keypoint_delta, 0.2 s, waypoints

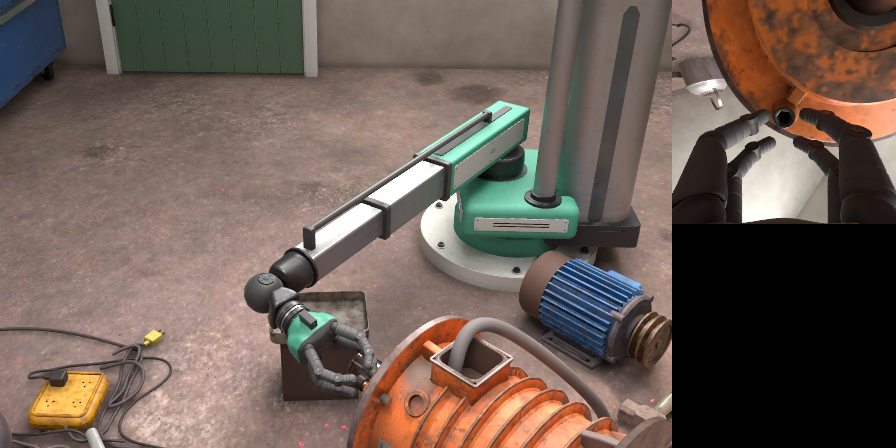R 30 885 997, 68 17 -72, 73 -26 63, 32, tips 18 -23 146, 18 25 146, -18 18 146, -18 -18 145. Camera 1184, 0 51 86, 100 1 0

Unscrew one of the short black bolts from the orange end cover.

R499499499504504504497501496t500501500i500498500m500504501r500497501
